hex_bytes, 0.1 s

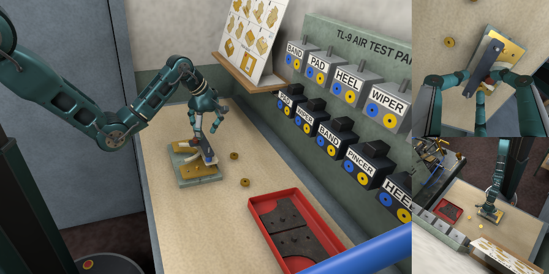R -4 507 762, 0 100 1, -97 0 -26, 46, tips 0 -32 152, 26 15 151, -27 16 152. Base. Camera 655, 1 57 82, 100 -1 0

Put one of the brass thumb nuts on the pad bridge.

80D75E84B8008007F1A7F8008008008008008007EE80A80B800800800
